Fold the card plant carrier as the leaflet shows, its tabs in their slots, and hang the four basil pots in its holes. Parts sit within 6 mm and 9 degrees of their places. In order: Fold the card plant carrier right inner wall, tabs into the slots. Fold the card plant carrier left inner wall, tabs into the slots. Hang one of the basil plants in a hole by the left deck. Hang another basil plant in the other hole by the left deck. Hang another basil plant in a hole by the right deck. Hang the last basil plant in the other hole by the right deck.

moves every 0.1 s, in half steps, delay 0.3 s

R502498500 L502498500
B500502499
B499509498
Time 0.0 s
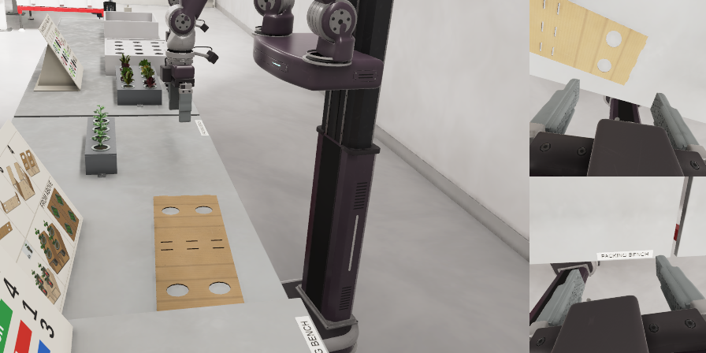C523 R426616756500600500462500593094e459500739 L448609597500600500462500593094e487496609

B498518496
B498528493
L508500492 B497537491
B496546489
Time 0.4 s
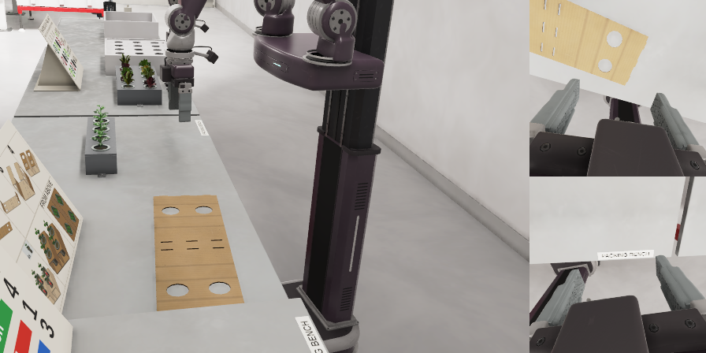C523 R427617755500600500463500593094e460500738 L448609596500600499463501593094e488496608

B496553487
B496558485
B495564484
B495568483
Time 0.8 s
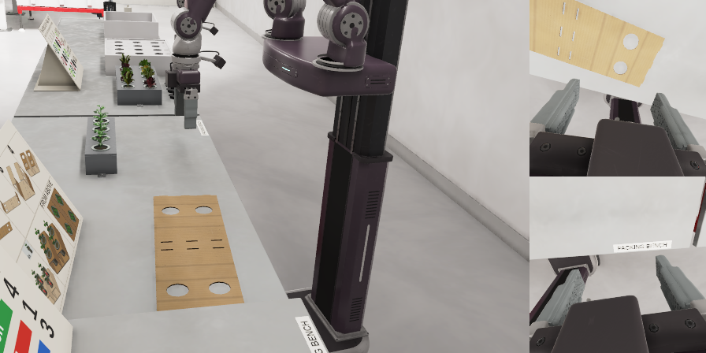C523 R435617745500600500465500594094e468500726 L453609585500600500465500594094e493496596

B495571482
B495573482
B494574482
B494572482
